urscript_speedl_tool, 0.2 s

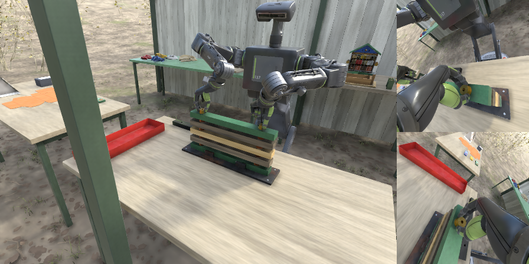R 19 384 998, 0 100 1, -75 -1 66, 19, tips 14 30 124, 24 63 125, 6 65 125, -10 43 56, -22 42 51. L 262 384 822, 0 100 0, 0 0 -100, 19, tips 15 -30 124, 24 -64 125, 5 -65 126, -10 -43 56, -22 -42 51. Base. Camera 1399, 0 45 89, 100 0 0

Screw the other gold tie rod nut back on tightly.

speedl(in_tool([0.000, 0.004, -0.001, -0.01, 0.01, 0.06]), a=5) # right
rq_move(206) # right
set_thumb([-0.007, -0.083, 0.023]) # right
set_index([0.007, 0.037, 0.011]) # right
set_middle([0.001, 0.048, 0.013]) # right
set_ring([0.000, 0.000, 0.000]) # right
set_little([0.000, 0.000, 0.000]) # right
speedl(in_tool([-0.002, -0.001, 0.000, 0.00, 0.01, 0.07]), a=5) # left
rq_move(203) # left
set_thumb([0.006, 0.051, 0.013]) # left
set_index([0.007, -0.042, 0.010]) # left
set_middle([-0.001, -0.047, 0.012]) # left
set_ring([0.000, 0.000, 0.000]) # left
set_little([0.000, 0.000, 0.000]) # left
set_base([0.000, 0.000, 0.00])
